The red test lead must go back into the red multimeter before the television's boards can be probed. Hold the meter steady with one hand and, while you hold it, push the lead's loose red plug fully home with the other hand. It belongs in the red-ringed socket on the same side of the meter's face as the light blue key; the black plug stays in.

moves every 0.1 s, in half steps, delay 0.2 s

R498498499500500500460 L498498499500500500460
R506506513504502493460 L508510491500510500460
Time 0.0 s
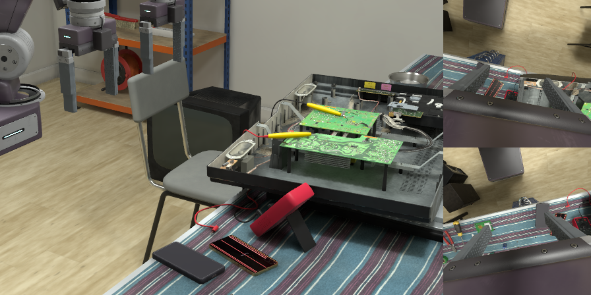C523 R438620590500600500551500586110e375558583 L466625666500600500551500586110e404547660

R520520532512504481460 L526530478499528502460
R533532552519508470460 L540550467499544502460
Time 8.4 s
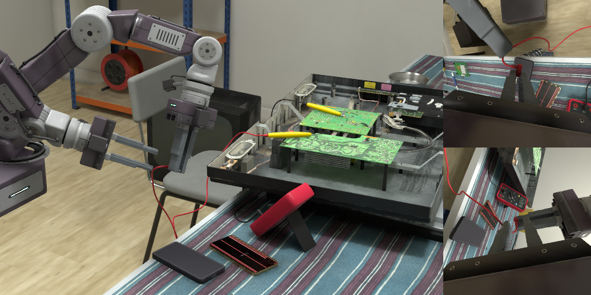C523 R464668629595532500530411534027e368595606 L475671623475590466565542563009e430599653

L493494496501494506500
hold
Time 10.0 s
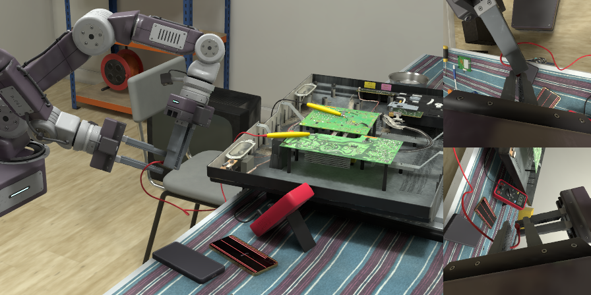C523 R470668625595532500531411534027e371597604 L473669621470589466555545570009e431601652

hold
hold
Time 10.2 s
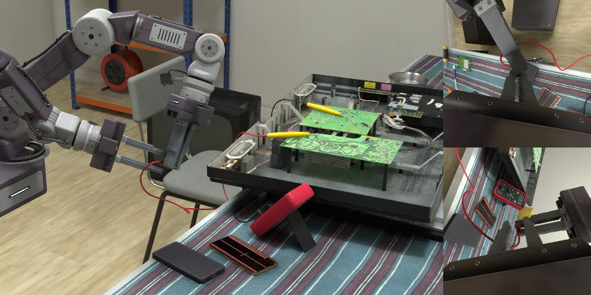C523 R470668625595532500531411534027e371597604 L473669621470589466555545570009e431601652

hold
hold
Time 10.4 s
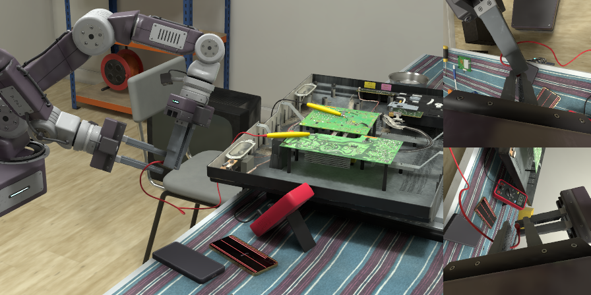C523 R470668625595533500531411534013e371597604 L473669621470589466555545570009e431601652

hold
hold
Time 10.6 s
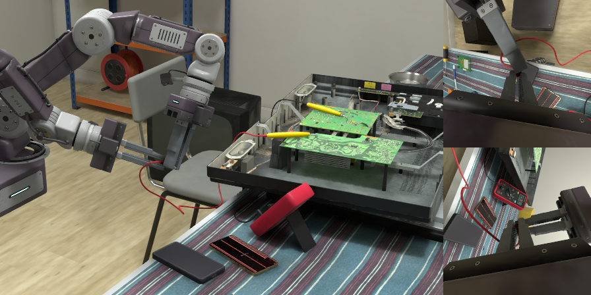C523 R470668625595533500531411534009e371597604 L473669621470589466555545570009e431601652

hold
hold
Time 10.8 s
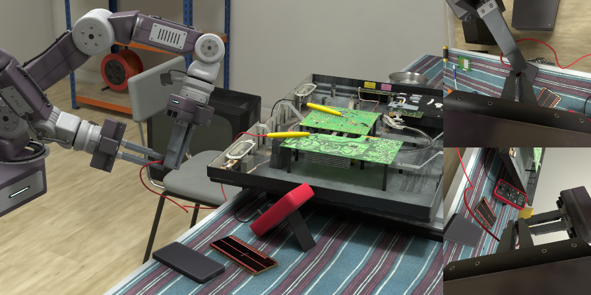C523 R470668625595533500531411534009e371597604 L473669621470589466555545570009e431601652

hold
hold
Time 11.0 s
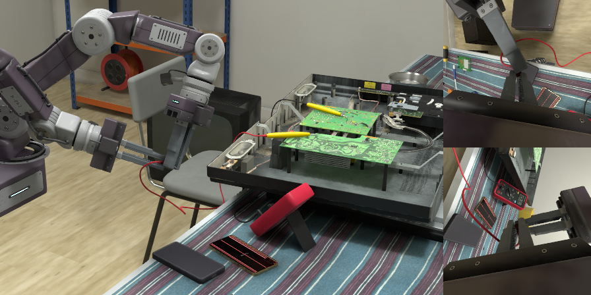C523 R470668625595533500531411534009e371597604 L473669621470589466555545570009e431601652

hold
hold
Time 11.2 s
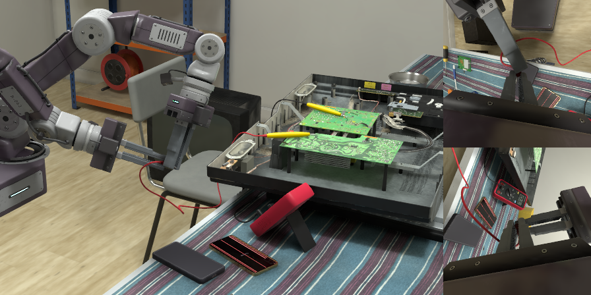C523 R470668625595533500531411534009e371597604 L473669621470589466555545570009e431601652

hold
hold
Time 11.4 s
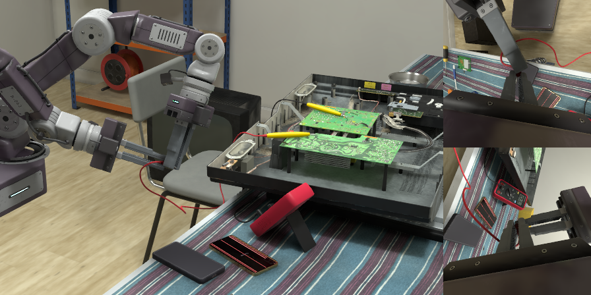C523 R470668625595533500531411534009e371597604 L473669621470589466555545570009e431601652

L497498498500500500540
L497498498500500500540
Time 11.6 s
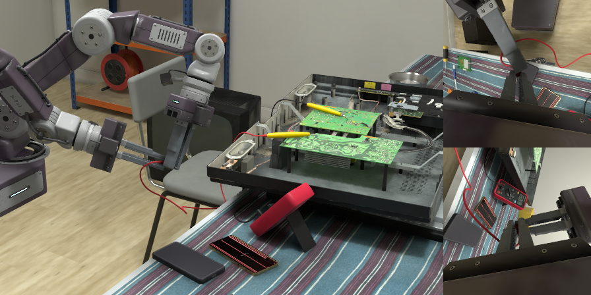C523 R470668625595533500531411534009e371597604 L473669621470589466555545570009e431601652

L498498499500500500540
L497498501500500500540
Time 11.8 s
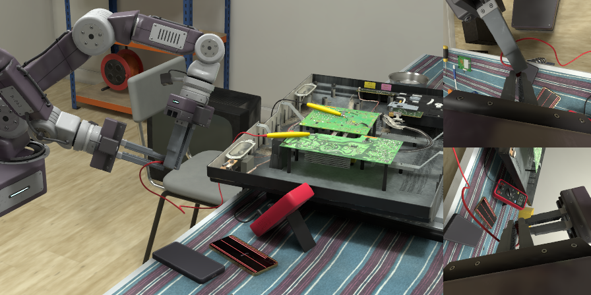C523 R470668625595533500531411534009e371597604 L473669621470589466555545570011e431601652

L497498501500500500540
L498498499501500498532
